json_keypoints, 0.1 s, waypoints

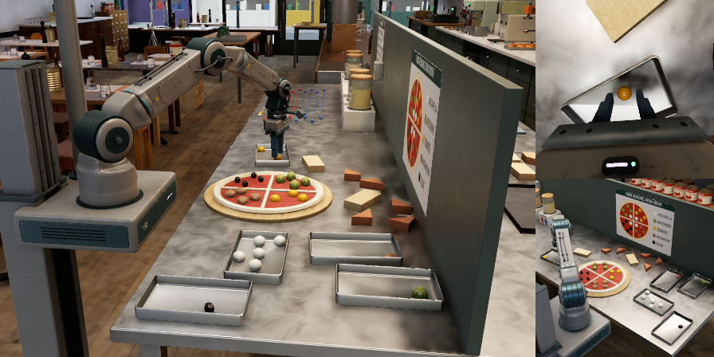R 430 565 32, 1 1 -100, -27 -96 -1, 40. Base. Camera 607 -1195 564, -11 94 -34, 99 12 0
{"arm": {"points": [429.6, 564.0, 151.5, 438.5, 593.7, 31.7, 422.0, 535.6, 31.3]}, "base": [0.0, 0.0, 0.000]}

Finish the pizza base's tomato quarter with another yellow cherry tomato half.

{"arm": {"points": [429.6, 564.5, 144.1, 438.4, 594.1, 24.3, 422.0, 536.0, 23.9]}, "base": [0.2, 0.0, 0.001]}
